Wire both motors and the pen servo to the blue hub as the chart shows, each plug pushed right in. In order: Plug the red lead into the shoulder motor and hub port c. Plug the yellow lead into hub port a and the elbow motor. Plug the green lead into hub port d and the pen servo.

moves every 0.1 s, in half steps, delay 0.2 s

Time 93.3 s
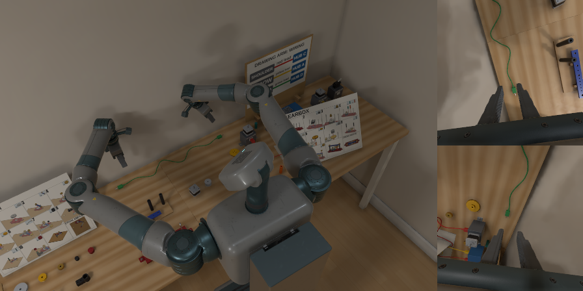C548 R468817578529591530439493579033e524739522 L363817509501600509547508412033e366749417

R527606514 L471606485e504552501
R526592512e491560495 L475592486502498501500e504550501
R521570509 L484570488e505536504
R514540505 L491540493e506528505
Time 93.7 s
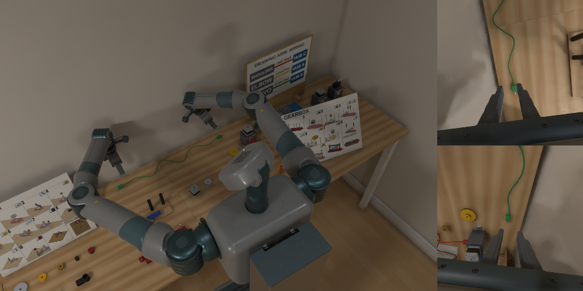C548 R471832580532590529447492584033e523749522 L357833508500600509552508415033e366757416

Le506518505
hold
hold
hold
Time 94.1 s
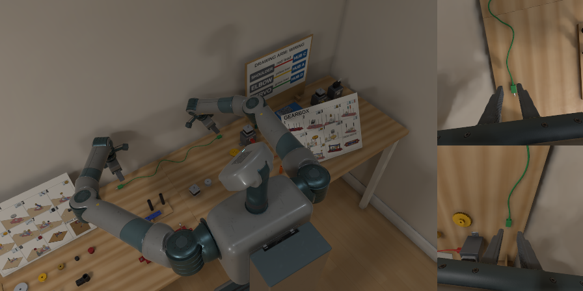C548 R473839581532590529447491584033e523751522 L355840506500599510553509415033e366760415

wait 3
L504496498
hold
L503496500
L503496500
hold
hold
R509512502 L496510495
R516528505 L490526490
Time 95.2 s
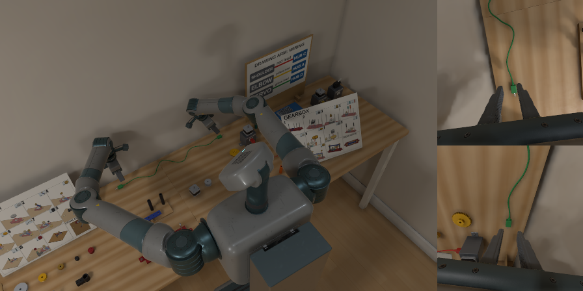C548 R473839581531590529447491584033e523751522 L355840507500599510553509415033e366760416

R524550508500498500500 L484548485
R525566510 L481564483
R519570507 L485568486
R512564504 L490564490
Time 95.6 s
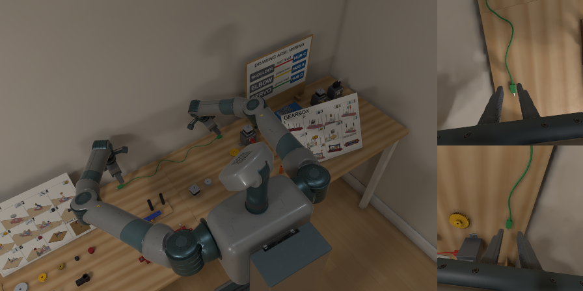C548 R475846582531590529446491584033e524755522 L353846505500599510553509415033e366763415

R507548501 L498548496
R506532499 L501532496
R504518498
hold
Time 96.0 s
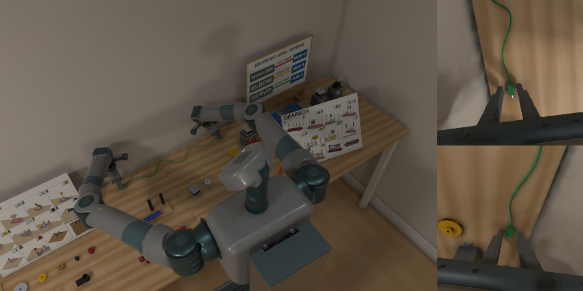C548 R476855583531590529446491584033e523761521 L352855504500599510553508415033e367768415

hold
R502498497500500500467 L503500500500500500467
hold
L503498500
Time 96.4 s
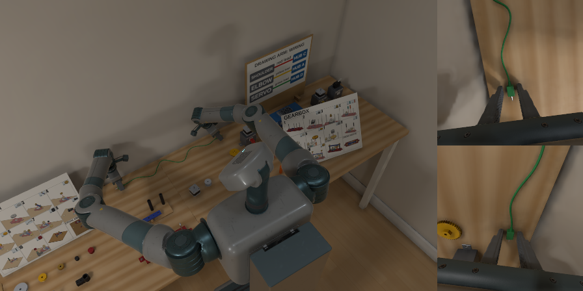C548 R476856583531590530446491584030e523762521 L352856504500599510553509415027e367768415

hold
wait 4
R501488498 L504488498e503490510
R501474498 L504476498
R500450497 L506450499
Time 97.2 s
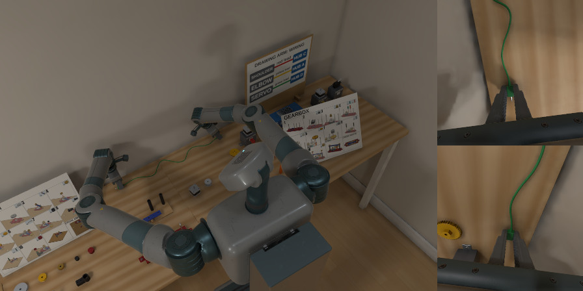C548 R476856583531590529446491584016e523762521 L352856504500599510553508415016e367768415

R499426494 L507424501
R498398493 L509396502
R496376492 L510374503
R495360491 L512360504
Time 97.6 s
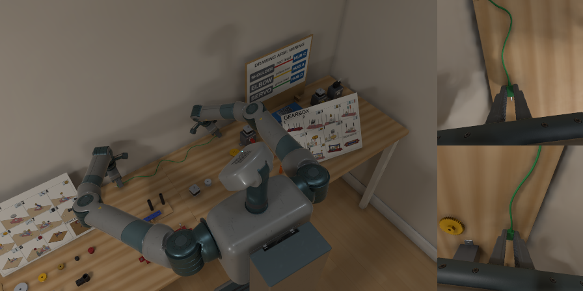C548 R476848583531590530446491584016e525755522 L352849504500599510553509415016e366763414

R493352489 L515352504499502502500e497426510
R493348489 L513348503e500422510
R493348492500498500500 L515348504
R498354493500496500500 L519354505500504500500
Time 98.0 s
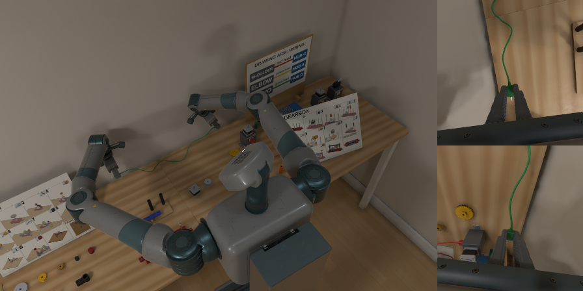C548 R474827582531590530446491584016e528742524 L354828505500599510552509415016e364752413

R504364495498492499500 L531364509498506499500
R514384501500486497500 L549384515497514500500
R525406507500478497500 L570406521497522500500
R542434515500468497500 L595434528497532500500e529466545
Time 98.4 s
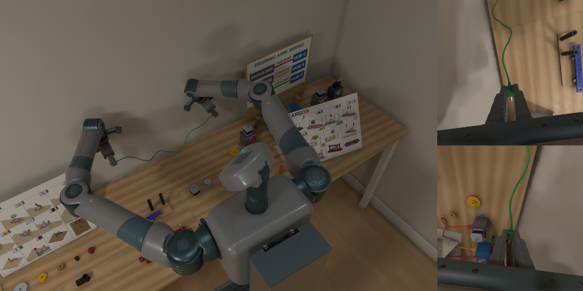C548 R474805581530590531444491582016e530730523 L357806506500599510550509414016e365742415

R552454520500458497500 L615452534497540500500e533472549
R563470523500452497500 L630468538496544502500
R566478526500450497500 L639476539496548502500
R569482525498448496500 L642482539496550502500
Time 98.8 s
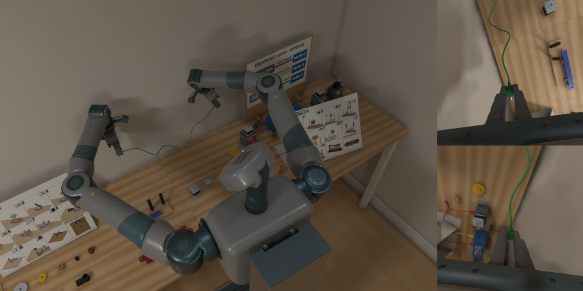C548 R479795584526590536430492571016e542723525 L371795511501600509535508407016e369736421

R567484524498448496500 L641484541497550500500
R566484523498446496500e599490503 L641484541497550500500e562490573
R566484523500448497500 L642484539497550500500e566486574
R566482523500448497500 L642484539497550500500
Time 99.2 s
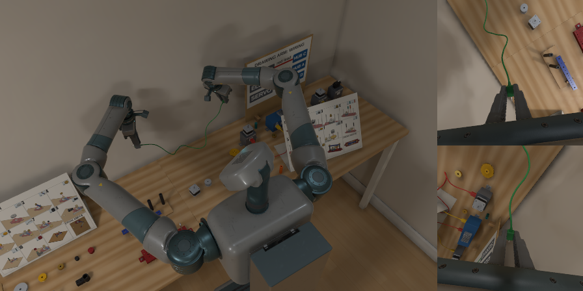C548 R490792588517590541413494549016e559721527 L392793518502600506509506401016e376735431

R567482521500448497500 L642482539497550500500
R567484521500446497500 L641484541497550500500
R566482523501446496500 L641484541497550500500
R564484522501446496500 L639484539496550502500
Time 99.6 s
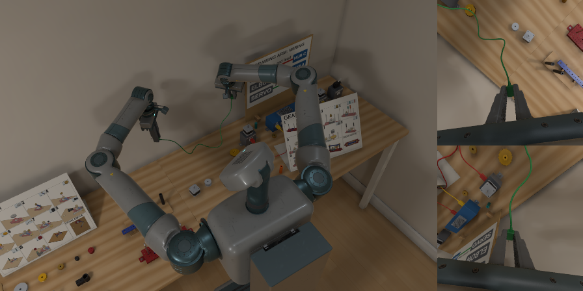C548 R500790592506589544403496522016e575720526 L414790524503600504482504402016e387733442

R562482521501448496500 L637484538497550500500e605490574
R562484518500450497500 L634484536497548500500e609488569
R559484518500452497500 L625486534497546500500e609488562
R550486514500458497500 L609488529499540502500
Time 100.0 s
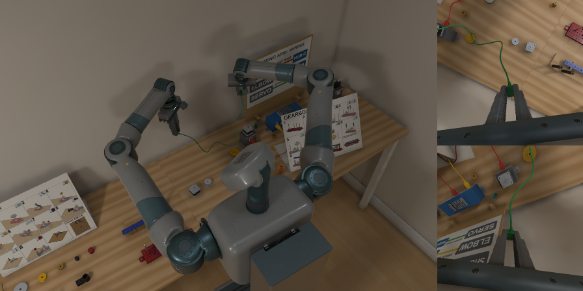C548 R511787596494589544401498490016e589722524 L439788532503600500453502412016e403731454

R540488511500466497500 L588490523499532502500
R528490506500476497500 L560492514500522500500
R516492502501484498500 L537494508500514500500
hold
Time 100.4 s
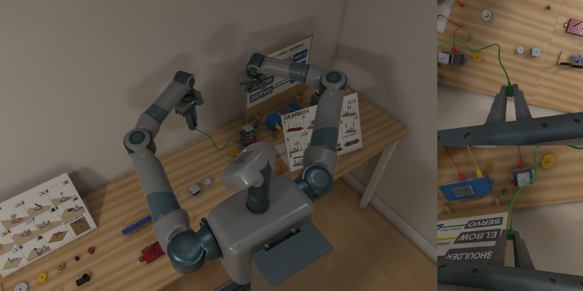C548 R518786598486590542404499471016e598723521 L453787536502600498438500421016e416730461

hold
R500496497
hold
hold
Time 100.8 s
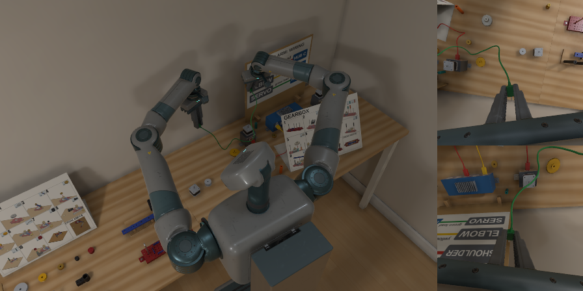C548 R519785599485590542406500466016e599724521 L456786537502600498435500424016e418730461

hold
hold
R498496496 L496498495
R495496496
hold
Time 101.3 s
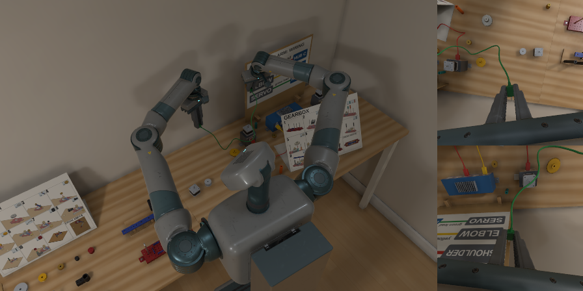C548 R519785599485590542406500466016e599724521 L456786537502600498435500424016e418730462

hold
L499498494
hold
hold
L498498496
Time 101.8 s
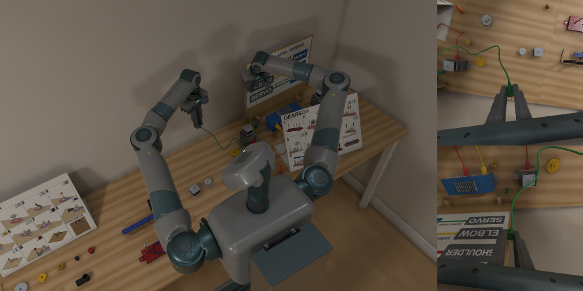C548 R519785599485590542406500466016e599724521 L456786537502600498435500424016e418730461

B500497499
B501491498
B503482495
B505473493
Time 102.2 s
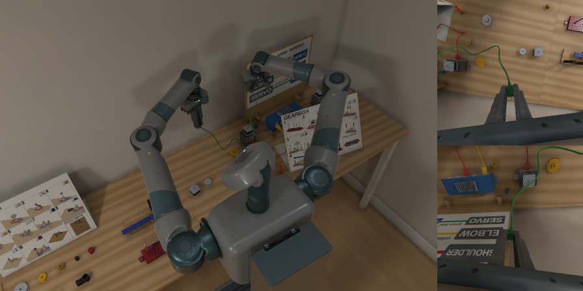C548 R521785600485590542406500467016e601724522 L458786538503600498435501424016e419730462

B506465490
B506459489
B507452487
B508447485
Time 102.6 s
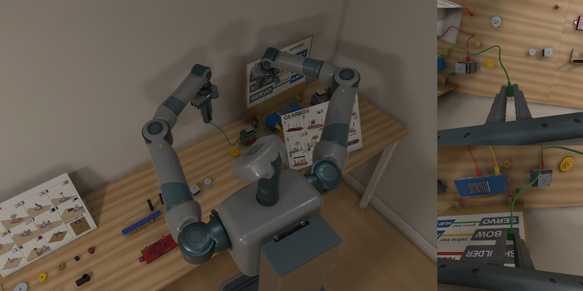C548 R537786608486590542405500469016e615724528 L472787548502600498433500426016e433730474

B508442484
B508439483
B509435482
B510434481
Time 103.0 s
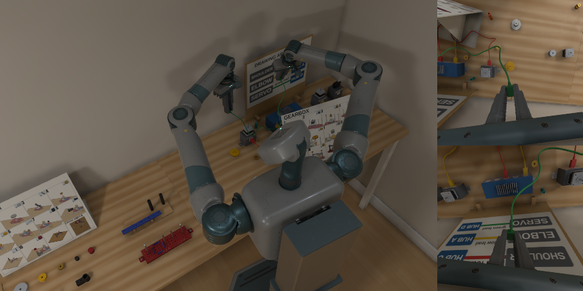C548 R571785623488590543403500474016e641724538 L503786566502600498429500430016e456730492

B510433481
B509434482
B509435482
B509438483
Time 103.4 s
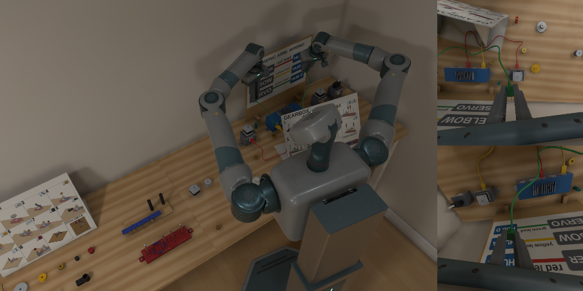C548 R602786636490590543402500479016e671724548 L532787582502600498426500433016e484730512

B509442484
B508447485
B507452486
B506458488
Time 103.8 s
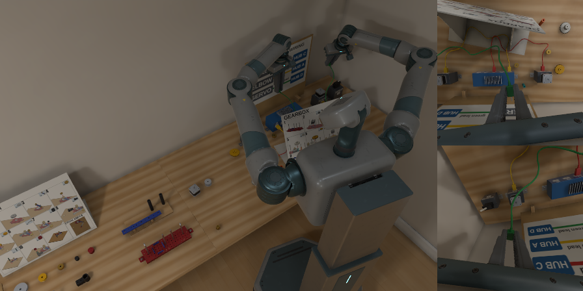C548 R634785647492590544401499483016e699724556 L561786596502600498423500437016e510730528

B505466491
B504474493
B503482495
B501490497
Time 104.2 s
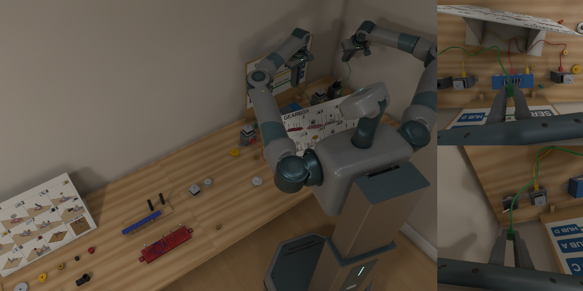C548 R654786652493590544401499486016e716724560 L579786604501600498421500439016e526730538

hold
hold
hold
hold
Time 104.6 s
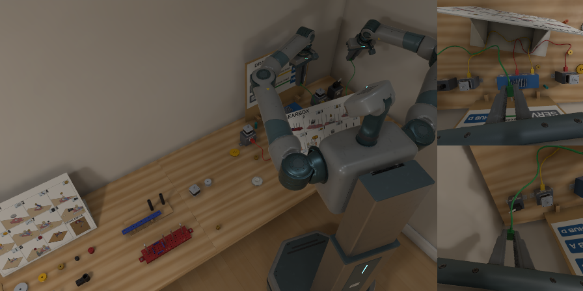C548 R656785653494590544401500486016e719723560 L582786605502600498421500439016e529730539

hold
hold
hold
hold
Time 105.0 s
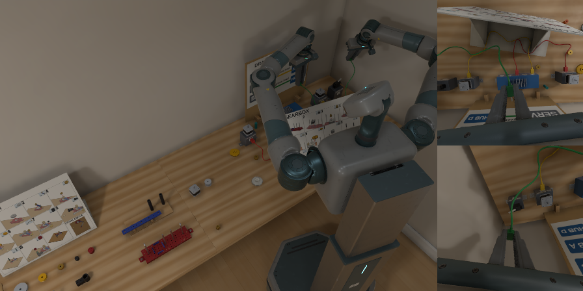C548 R657785653494590544401500487016e719724560 L582786605502600498421500439016e529730539

hold
hold
hold
R502508494500498500500 L502510494
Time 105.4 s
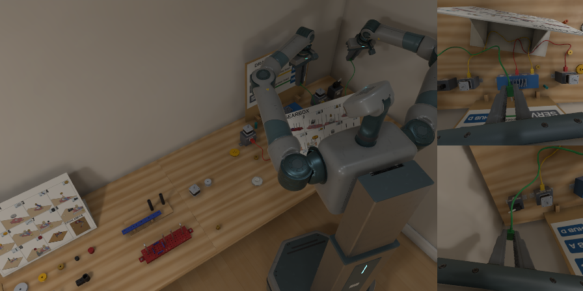C548 R656785653494590544401500487016e719724560 L582786605502600498421500439016e529730539

R504524488500494500500 L503524490500502500500
R510552477500486500500 L508552483
R517578468500480500500 L514578478500504500500
R522604462500474500500 L518604473500506500500
R523622460500470500500 L522622472500506500500e492574504
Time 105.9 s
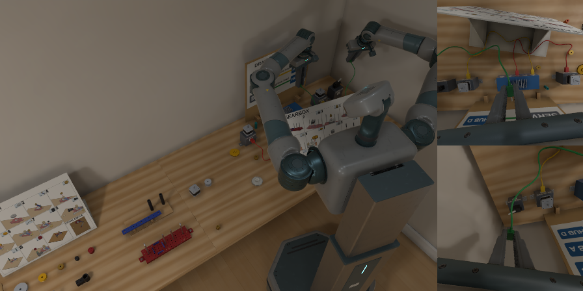C548 R657790651492590543402500483016e722727559 L583791604502600498420500440016e528734540

R519634462500466500500 L518634473498508499500e495580504
R514640468500464500500 L514638478e502582501
R507642478500464500500 L507642485498508499500e504584498
R501640486500466500500 L503638492501506498500
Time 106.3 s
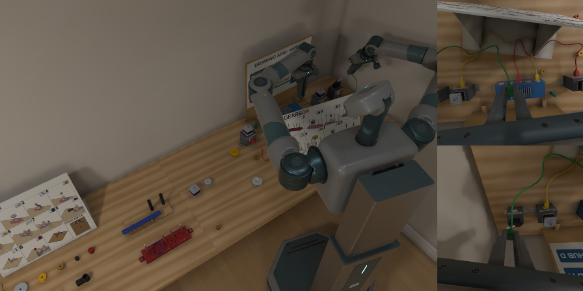C548 R661812646484590541406500465016e729736556 L586813600501600497418500443016e526745540

R499628492500470500500 L501628496501506498500
R498616493502478501500e485550513 L501616496
R496598495502486501500 L498598496502504501500
R498582496 L498584496502502501500
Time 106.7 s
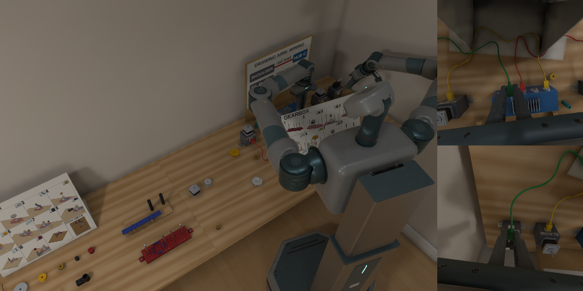C548 R662831644478590538413500450016e729746556 L587832600502600497416500445016e527757540

R498564496 L500564497
R500548497 L498548496
R498530496 L500530497
R500514497 L500516497
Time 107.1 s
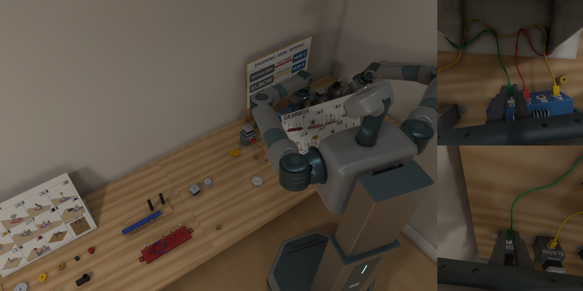C548 R661844644476590537415499447016e727750558 L587845599501600497416500446016e529765539

R500504497
hold
hold
hold
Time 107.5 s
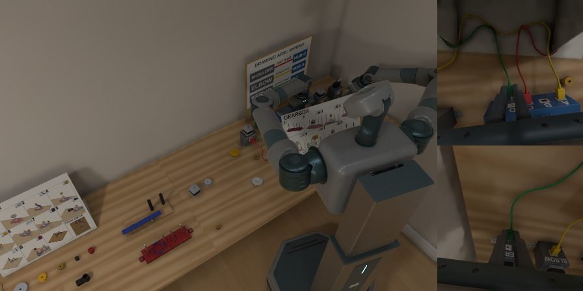C548 R662847644476590537415500447016e727752558 L587848599501600497416500446016e529766539

R496498499
R495496504501498498500
R492496507
R491496508
R491496508 L498498499
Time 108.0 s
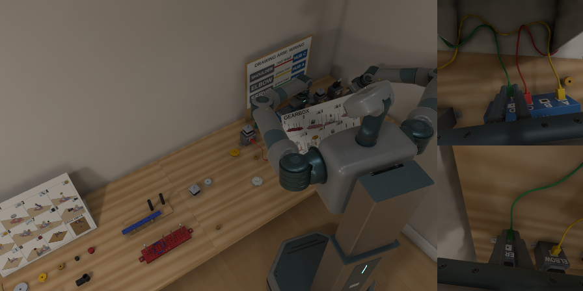C548 R661848645476590537416500446016e726752558 L587848599501600497416500446016e529766539

R490498510
R491496511 L497498500
R491498511 L496498502
R490496510 L494498505
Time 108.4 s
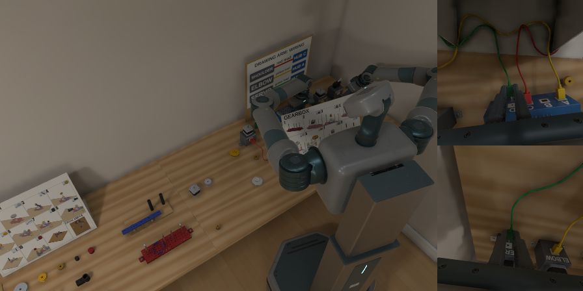C548 R660848647476590537416500446016e724752560 L587848600501600497416500446016e529766539

R490496510 L492496507
R490496510 L491496508
R491496511 L490496510
R490498510 L491498511
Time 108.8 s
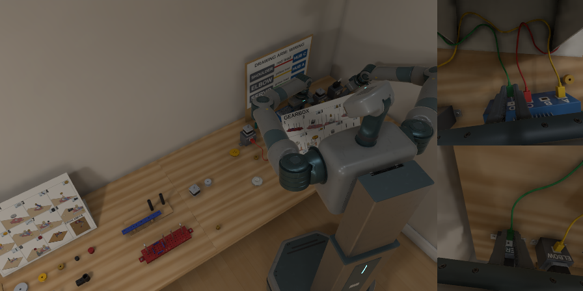C548 R658848649476590537416500446016e722752561 L586848601502600497416500446016e530766539

R490496510 L491498511
R490496510 L491498511
R489496511 L487496513
R489496514 L487496513
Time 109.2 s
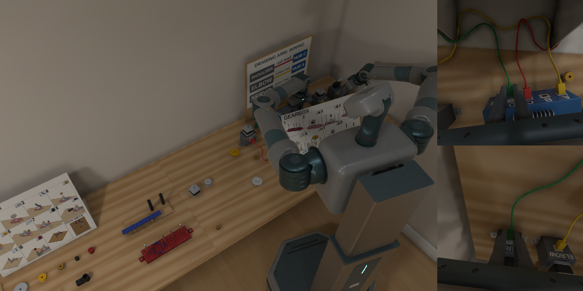C548 R658848650476590537416500446016e720753562 L585848603502600497416500446016e531766539

R488496516 L486496515
R488496516 L486496515
R487496517 L485496519
R485496519 L485498519
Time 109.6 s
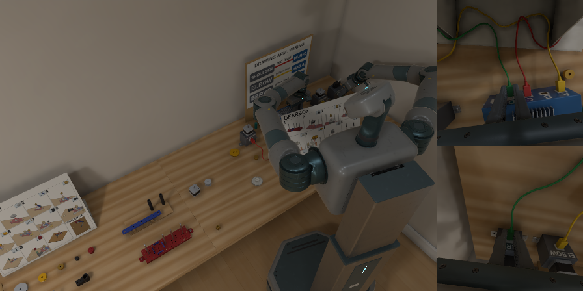C548 R657848651477590536416500446016e718753563 L585848604502600496415500447016e532767539

hold
hold
hold
hold
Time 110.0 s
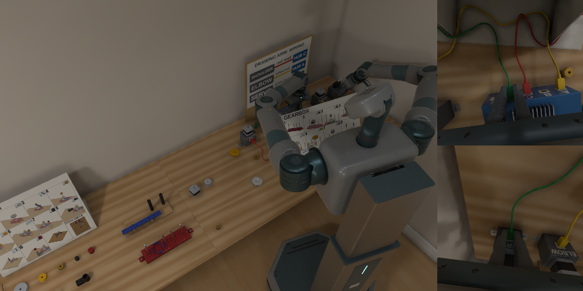C548 R656848652477591536416500446016e716754564 L584848605502600495416500446016e534767539

R495496504 L495498504e497492500
R498496499 L497498498e493492499
R501496496 L499498494e493494499
R501496493 L501498493e496498499
R501496493 Le500498500
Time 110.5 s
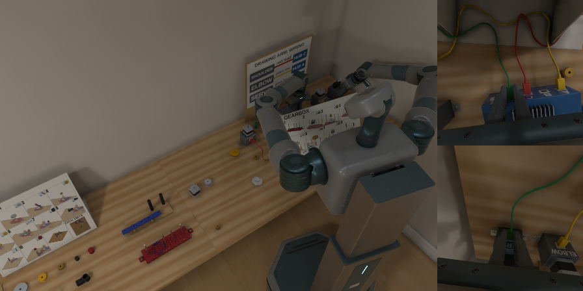C548 R656848652477590536416500446016e717753564 L584848605502600496416500446016e532766539

hold
hold
hold
R499496494500500500511 L501496493500500500511
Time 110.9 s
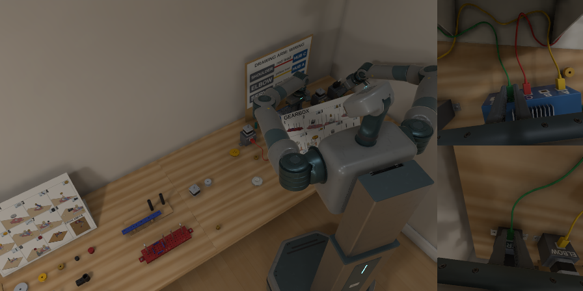C548 R656848652476590538416500446016e719753563 L584848605502600497416500446016e531765539

hold
hold
L498498496
L498498499
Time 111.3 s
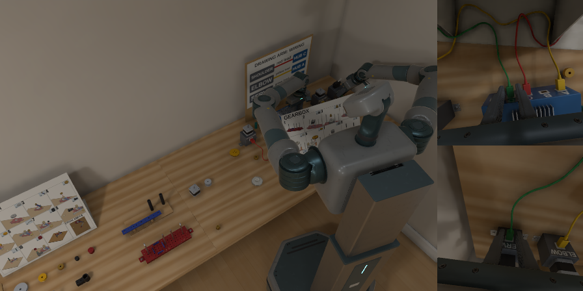C548 R656848652476590538416500446027e719753563 L584848604502600497416500446027e531765539

R500496497 L498496499
R501490493 L500490497
R505474486 L500472497
R510454480 L498452496
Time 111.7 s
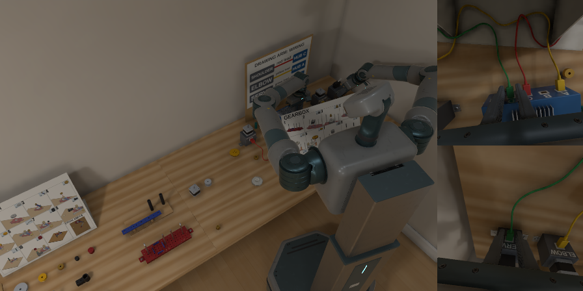C548 R657848652476590537416500446027e719753563 L584848604502600497416500446027e531765539

R514432475e527466485 L498428496
R512412474e531458483 L498408496
R507394481e521450486 L498392496
R499378492498500499540 L498378496500500500540
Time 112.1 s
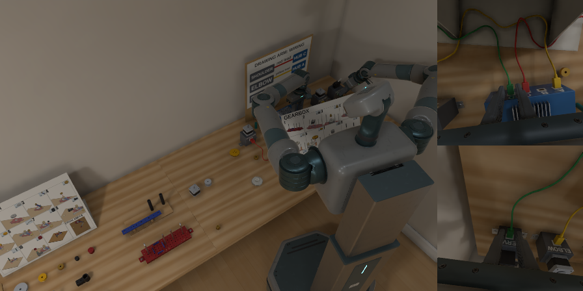C548 R659839649476590538416500446027e724748560 L584839604502600498416500446027e529760540

R496366502498500499540 L498370496500500500540
R491358508498500499540e496466502 L498364496500500500540e505424504
R489354511499500502523e490448503 L499360494500500500529e508420503
R489356511 L501360496e513422503
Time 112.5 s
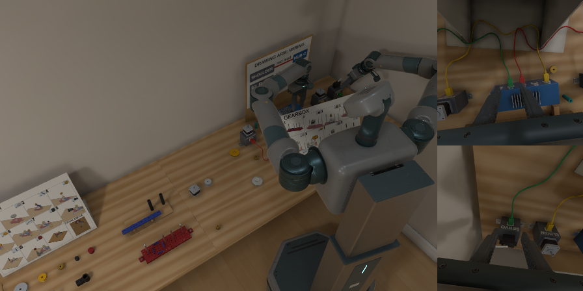C548 R659820649477590538416501446067e726740558 L584820604502600498416500446069e528749540

R489372511500500500500 L501378496e516430499
R491396508 L499400494
R493434502 L499438494
hold
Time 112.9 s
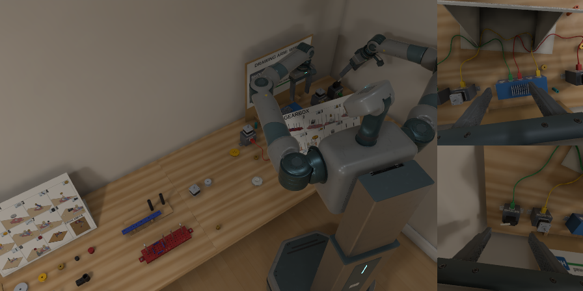C548 R657801651476590537416500446090e725732558 L584802604502600498416500446089e528738540

R498484499
L498494496
hold
hold
